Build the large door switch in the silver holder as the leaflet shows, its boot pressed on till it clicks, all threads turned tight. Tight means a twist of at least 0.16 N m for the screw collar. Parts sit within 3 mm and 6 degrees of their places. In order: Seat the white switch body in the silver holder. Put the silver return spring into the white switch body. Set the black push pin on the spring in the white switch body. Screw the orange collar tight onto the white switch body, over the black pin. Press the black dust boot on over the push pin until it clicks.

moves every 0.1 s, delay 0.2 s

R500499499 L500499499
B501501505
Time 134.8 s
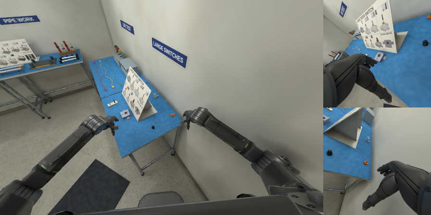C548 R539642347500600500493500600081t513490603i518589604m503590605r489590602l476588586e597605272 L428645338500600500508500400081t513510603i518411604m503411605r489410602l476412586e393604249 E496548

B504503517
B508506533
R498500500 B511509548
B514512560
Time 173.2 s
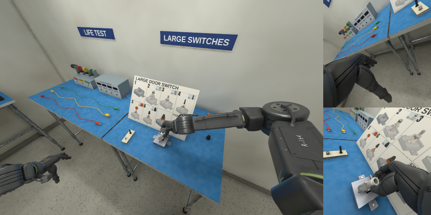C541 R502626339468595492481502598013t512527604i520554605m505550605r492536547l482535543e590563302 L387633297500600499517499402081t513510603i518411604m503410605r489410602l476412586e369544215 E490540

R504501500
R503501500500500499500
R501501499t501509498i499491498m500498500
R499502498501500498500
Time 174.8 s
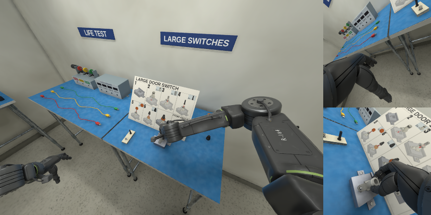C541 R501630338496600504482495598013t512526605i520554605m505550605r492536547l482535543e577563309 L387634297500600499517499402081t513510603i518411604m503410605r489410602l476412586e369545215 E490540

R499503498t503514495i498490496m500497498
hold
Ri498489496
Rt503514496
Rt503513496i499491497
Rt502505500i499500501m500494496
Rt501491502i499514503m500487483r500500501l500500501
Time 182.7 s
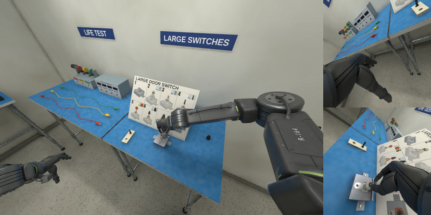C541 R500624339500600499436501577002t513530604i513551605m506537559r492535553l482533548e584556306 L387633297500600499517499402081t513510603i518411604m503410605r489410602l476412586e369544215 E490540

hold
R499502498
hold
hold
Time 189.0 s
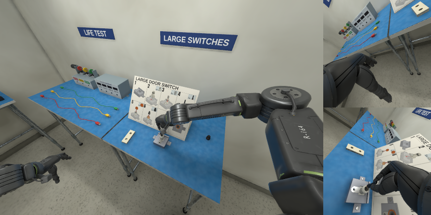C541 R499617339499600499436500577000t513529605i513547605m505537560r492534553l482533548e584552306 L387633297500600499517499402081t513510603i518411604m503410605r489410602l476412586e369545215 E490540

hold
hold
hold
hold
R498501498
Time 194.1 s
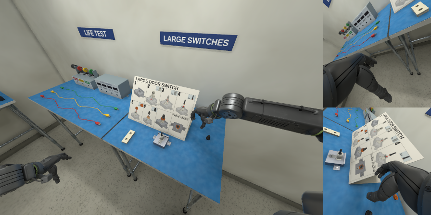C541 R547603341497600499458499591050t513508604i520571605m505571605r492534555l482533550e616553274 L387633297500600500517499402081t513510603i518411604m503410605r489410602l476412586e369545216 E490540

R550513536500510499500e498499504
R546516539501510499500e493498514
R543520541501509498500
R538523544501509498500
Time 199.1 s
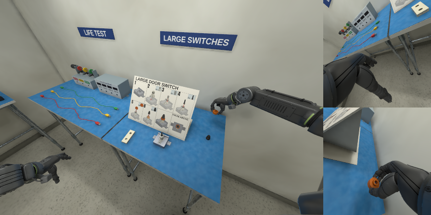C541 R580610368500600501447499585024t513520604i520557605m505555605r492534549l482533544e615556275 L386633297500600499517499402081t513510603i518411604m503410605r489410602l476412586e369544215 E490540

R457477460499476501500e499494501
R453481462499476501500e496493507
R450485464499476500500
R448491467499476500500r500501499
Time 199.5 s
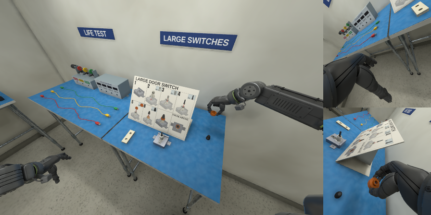C541 R568600354500600501425499567024t513520604i520557605m505555605r491535548l482535543e618555270 L386633297500600499517499402081t513510603i518411604m503410605r489410602l476412586e369545215 E490540

R445495469499476500500
R443500472499476500500
R442504475499476500500
R441509480499476501500
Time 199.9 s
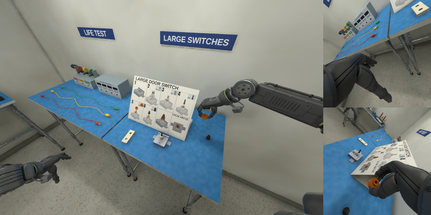C541 R551596343500600501410500543024t513520604i519557605m505555605r491536547l482535543e616553273 L386633297500600499517499402081t513510603i518411604m503410605r489410602l476412586e369544215 E490540

R441514483499477501500e470496540
R442518488499477501500e465498542
R443522492500477500500e460503543
R445527497500477500500
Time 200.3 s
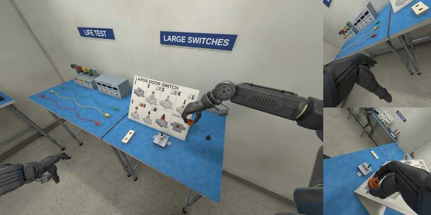C541 R531598336500600500401500516024t513520604i519557605m505555605r491536547l482535543e609552284 L387633297500600499517499402081t513510603i518411604m503410605r489410602l476412586e369544215 E490540

R447530500500477500500
R454530503500479501500
R461527505501482501500
R472522506501486501500
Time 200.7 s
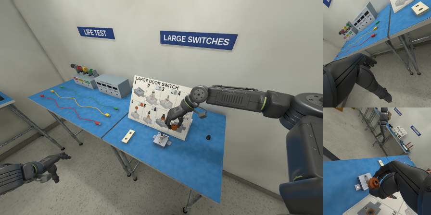C541 R512606335500600500401500487024t513520604i519557605m505555605r491536547l482535543e595553299 L387633297500600499517499402081t513510603i518411604m503410605r489410602l476412586e369544215 E490540

R481517505501490500500
R489511503
R493506501501497500500
hold
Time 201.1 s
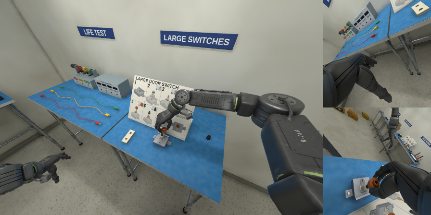C541 R501614337499600500405499469024t513520604i519557605m505555605r491536547l482535543e583558306 L387633297500600499517499402081t513510603i518411604m503410605r489410602l476412586e369544215 E490540

hold
R499501498
hold
hold
hold
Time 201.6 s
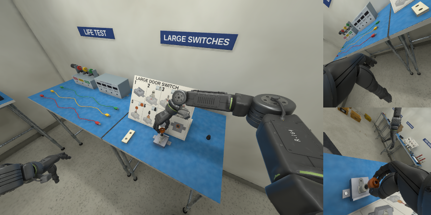C541 R500616338499600500406499466024t513520604i519557605m505555605r491536547l482535543e581559307 L387633297500600499517499402081t513510603i518411604m503410605r489410602l476412586e369544215 E490540

hold
R500501498
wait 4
R498503497
R497505497
R497507497
R498507498e497502501
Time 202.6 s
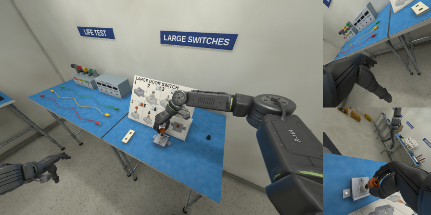C541 R500616338499600500406499466024t513520604i519557605m505555605r491536547l482535543e581560307 L387633297500600499517499402081t513510603i518411604m503410605r489410602l476412586e369544215 E490540

R499508498
R499508498
R499508498
R499507498
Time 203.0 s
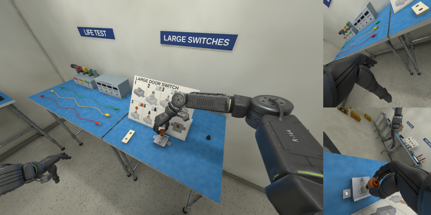C541 R499619338499600500406499466024t513520604i519557605m505555605r491536547l482535543e581560307 L387633297500600499517499402081t513510603i518411604m503410605r489410602l476412586e369544215 E490540

R499507499
R500507499
R500508499
R500508498
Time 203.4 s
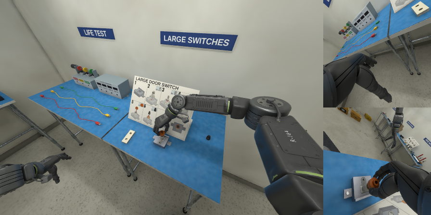C541 R499622338499600500406499466024t513520604i519557605m505555605r491536547l482535543e580562308 L387633297500600499517499402081t513510603i518411604m503410605r489410602l476412586e369545215 E490540

R499508498
R499507498
R499507498
R499506498
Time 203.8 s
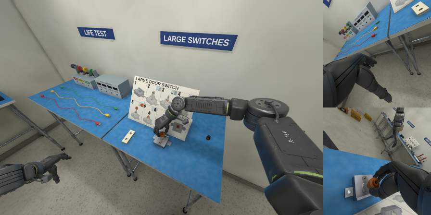C541 R499624338499600500406499466024t513520604i519557605m505555605r491536547l482535543e580563308 L387633297500600499517499402081t513510603i518411604m503410605r489410602l476412586e369545215 E490540

hold
hold
hold
R499502498500506499500
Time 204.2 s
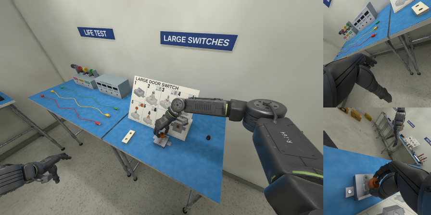C541 R499626338499600500406499466024t512520604i519557605m505555605r491536547l482535543e580564308 L387633297500600499517499402081t513510603i518411604m503410605r489410602l476412586e369545215 E490540

R500502498500514499500
R500502499500528499500e511490496
R500502499500542499500
R500502498500550499500
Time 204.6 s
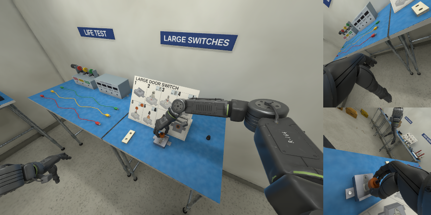C541 R499626338500600500403500476024t511520604i519556605m505556605r491536547l482535543e581564307 L387633297500600499517499402081t513510603i518411604m503410605r489410602l476412586e369545215 E490540

R500502496500552500500e508478496
R500502497500550501500
R499502497500553501500
R499502498501558500500
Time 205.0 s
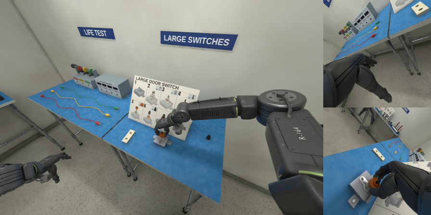C541 R500626339501600500405501532024t511520604i520557605m505556605r491536547l482535543e584555306 L387633297500600500517499402081t513510603i518411604m503410605r489410602l476412586e369544216 E490540

R499502498501564500500
R499502499502566500500e474515512
R499502498501567500500e460499517
R498502498501566500500e444474520 Le500502505
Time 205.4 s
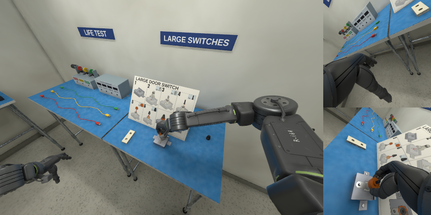C541 R500627338500600499448501585024t511520604i520557605m505556605r491536547l482535543e583560306 L387633297500600499517499402081t513510603i518411604m503410605r489410602l476412586e369545215 E490540

R498502498501566499500t504517496m500492498e427448517
R499501498501567498500e417438509
R500501499501567498500e419444499
R500501499501567498500e427461492
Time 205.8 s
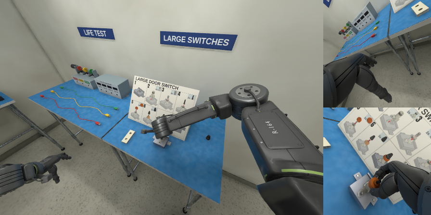C541 R499627338499600499523502597024t510520604i520557605m505556605r491536547l482535543e565554313 L387633297500600499517499402081t513510603i518411604m503410605r489410602l476412586e369544215 E490540

R499500499501553499500e447477491
R499500499501532499500t505518495i499490497
R499501499
hold
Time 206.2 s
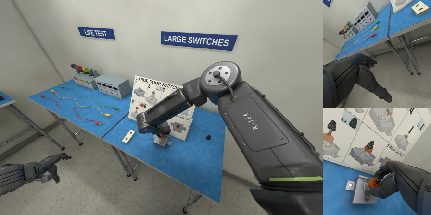C541 R500626339500600500581500558024t512520604i520556605m505556606r491536547l482535543e539538312 L387633297500600500517500402081t513510603i518411604m503410605r489410602l476412586e370544216 E490540

hold
Rt504517495
R498501499500498500500t502508498i499495499m500497499e502497499
R499501499500493500500t499500500i500501500m500501500e502493498
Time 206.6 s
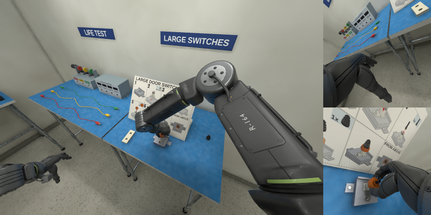C541 R500627338500600500585500553024t513520604i520556605m505555606r491536547l482535543e535537311 L387633297500600500517499402081t513510603i518411604m503410605r489410602l476412586e369545216 E490540

R499501499500478500500t500499500
R499501498499459500500t500499500i500502500m500502500e525490501
R499501498500443500500t500498500i500502500m500502500e545496504
R499501497500435500500t500497500i500503500m500503500e558501504
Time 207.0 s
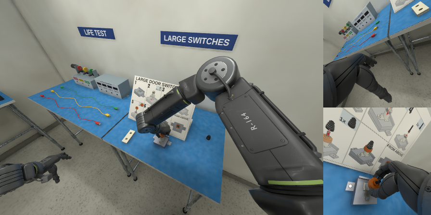C541 R500626338500600500576500565027t512518604i520558605m505557606r491536547l482535543e535534310 L387633297500600499517499402081t513510603i518411604m503410605r489410602l476412586e370544215 E490540

R499500497500433500500i500502500e574517504
R499500497500433500500t500499500m500504500r500500501l500500501e585529500
R499500497500433500500t500501500i500501500r500499503l500499503e589539494
R500500498501433501500m500501500e579536487
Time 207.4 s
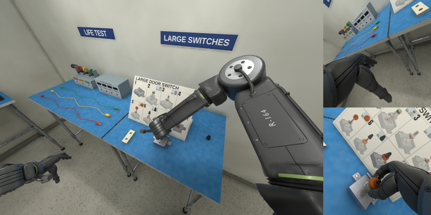C541 R500627338500600499510501600033t513515604i520561605m505560606r491536547l482535543e551534311 L387633297500600500517499402081t513510603i518411604m503410605r489410602l476412586e369544215 E490540

R501501499501435501500l500500501e560527485
R500501498500439501500t500501500r500500502l501498503e538508487
R499502495499444502500
R497500497500453502500e501486497
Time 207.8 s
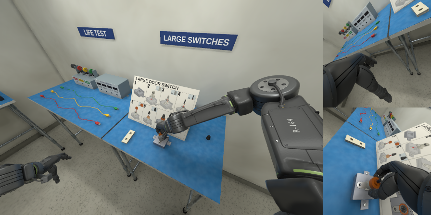C541 R499627337502600499435502576033t513516604i520561605m505562606r492535550l482534545e576546308 L387633297500600499517499402081t513510603i518411604m503410605r489410602l476412586e369544215 E490540

R496498501502462503500m500500499r500500502l500500501
R497498502501467502500e512530499
R499499500501466501500l500501501
R501501498500455500500r500500502
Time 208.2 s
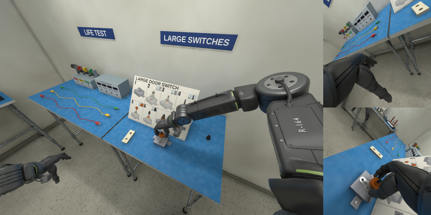C541 R499626338501600500405501531033t513517604i520561605m505562605r492535552l482532548e579543307 L387633297500600499517499402081t513510603i518411604m503410605r489410602l476412586e369544215 E490540

R501501497500444501500l500500501
R499500496499435501500l500500501
R497499496499436502500e460524514
R497499497499454501500r500499501e465511511
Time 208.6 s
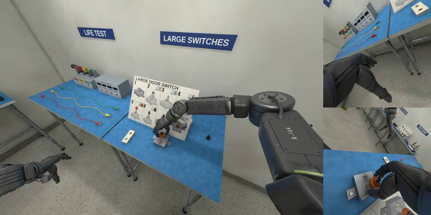C541 R500627338501600500403501476033t513517604i520562605m505562605r492535554l482533549e580557308 L387633297500600499517499402081t513510603i518411604m503410605r489410602l476412586e369544215 E490540

R498499497500476501500
hold
hold
hold
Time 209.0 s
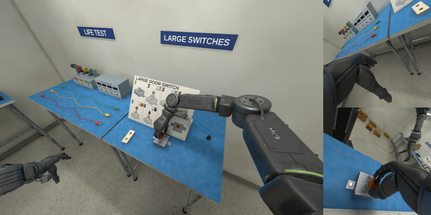C541 R500626338499600499426499432033t513517604i520562605m505562605r492534555l482533550e571563311 L387633297500600499517499402081t513510603i518411604m503410605r489410602l476412586e370544215 E490540

hold
hold
R499501499
R499501499
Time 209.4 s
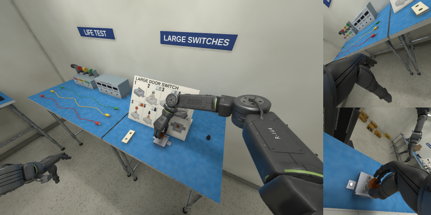C541 R499626338499600500427499432033t513517604i520562605m505562605r492534555l482533550e570563311 L387633297500600499517499402081t513510603i518411604m503410605r489410602l476412586e369544215 E490540

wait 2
R499500498500501499500t500503500i500497500m500498500
R499500498500504499500t500505500i500495500m500496500
R499501498500511499500
R500501498501529500500t500502500i500495500m500496500e520496494
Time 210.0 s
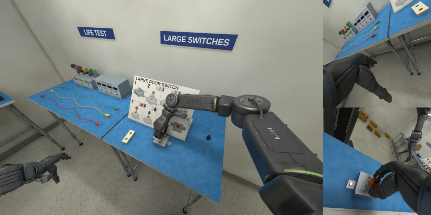C541 R499626338500600500426500432030t513518604i520560605m505561605r492534555l482533550e570563311 L387633297500600499517499402081t513510603i518411604m503410605r489410602l476412586e369544215 E490540

R500501498501547500500t500499500i500501500m500496500
R500501499501560499500i500501500m500496500e533479488
R499501498500563500500t501508498i499496499m500499499e522466490
R498500496500555501500t502516496i499492498m500497498r500500498l501501498
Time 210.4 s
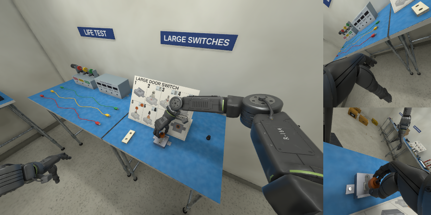C541 R500627338501600500406501465028t512518605i520558606m505557605r492534555l482533550e576561309 L387633297500600499517499402081t513510603i518411604m503410605r489410602l476412586e369544215 E490540

R497500495500545501500t502520495i499489497m500493497e497459497
R498501493500538500500t503517495m500492497r500500497e497476498
R498501495499540500500t504516496l500500498e506506498
R499501497500549500500r500500498
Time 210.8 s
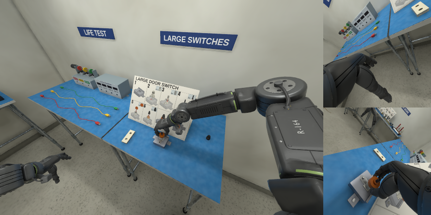C541 R500627338501600500404501527023t511521604i521558605m505557605r492534554l482533548e580546307 L387633297500600499517499402081t513510603i518411604m503410605r489410602l476412586e369544215 E490540

R499501499501559501500r500500498l500500498
R499501500502565501500
R498501499502568500500t506517496r500500498l500501498e475519512
R498501499501568500500e455497516
